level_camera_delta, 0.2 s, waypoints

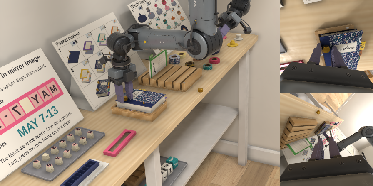R 265 598 1730, -59 41 -70, 49 -50 -71, 20. L -118 704 1462, 0 100 1, 77 0 64, 32. Base. Camera 770, -4 43 90, 100 9 0

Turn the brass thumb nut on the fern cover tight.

R500500500 L500500500500490500484 B500500500
